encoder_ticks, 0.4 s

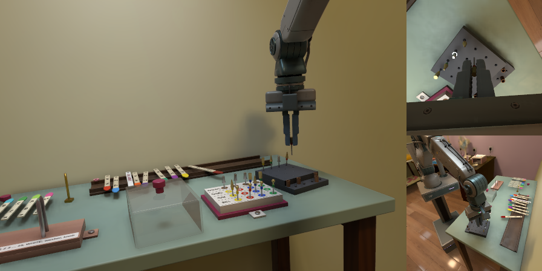R joints -3 52 9 70 -8 59 21, 697 81 93, 0 0 -100, -16 -99 0, 6. Torso joints 560. Camera -25 176 232, 97 16 -16, 15 -99 -8
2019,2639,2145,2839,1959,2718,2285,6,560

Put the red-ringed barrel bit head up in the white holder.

1949,2534,2134,3002,1977,2661,2410,0,560
